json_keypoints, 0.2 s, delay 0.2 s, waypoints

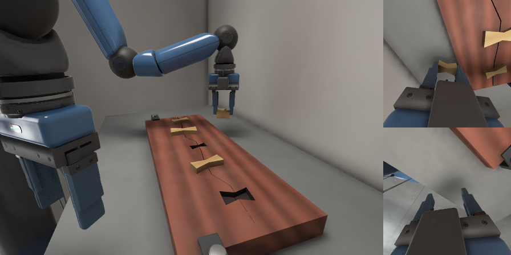R 430 -132 63, 0 0 -100, 100 -4 0, 69. L 498 378 56, 0 1 -100, -99 -15 0, 43. Base. Camera 651 -248 228, -38 86 -34, 92 39 -3
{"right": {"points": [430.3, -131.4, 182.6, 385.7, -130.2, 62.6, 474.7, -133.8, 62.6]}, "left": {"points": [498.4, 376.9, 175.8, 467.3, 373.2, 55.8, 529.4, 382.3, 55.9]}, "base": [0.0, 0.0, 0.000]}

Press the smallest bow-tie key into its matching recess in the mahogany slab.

{"right": {"points": [430.8, -130.8, 182.8, 386.3, -130.0, 62.8, 475.2, -133.0, 62.7]}, "left": {"points": [484.4, 262.7, 182.4, 461.2, 249.1, 62.4, 506.8, 276.7, 62.3]}, "base": [0.1, 0.0, 0.000]}
